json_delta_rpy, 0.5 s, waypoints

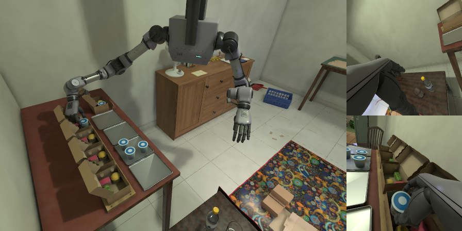R 505 -560 880, -3 29 -96, 97 24 4, 32, tips 15 14 124, 23 77 126, 5 44 66, -12 42 59, -28 40 53. L 420 341 957, 18 0 -98, -98 0 -18, 96, tips 15 12 123, 26 -105 124, 5 -106 125, -16 -106 122, -40 -102 103. Base. Camera 1194 166 1583, -79 -18 -59, -25 97 5

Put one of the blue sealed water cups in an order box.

{"right": {"position": {"x": 0.7, "y": -0.2, "z": -28.2}, "rotation": {"roll": 0.0, "pitch": 0.0, "yaw": 0.5}, "grip": 0.18, "thumb": {"thumb_x": 0.0, "thumb_y": 2.0, "thumb_z": 0.0}, "index": {"index_x": 0.0, "index_y": -2.0, "index_z": 0.0}, "middle": {"middle_x": 0.0, "middle_y": 0.1, "middle_z": 0.0}, "ring": {"ring_x": 0.1, "ring_y": 0.0, "ring_z": -0.1}, "little": {"little_x": 0.2, "little_y": 0.1, "little_z": -0.1}}, "left": {"position": {"x": 0.1, "y": -0.3, "z": 0.0}}, "base": {"forward": 0.0, "left": 0.1, "turn_left": 0.0}}
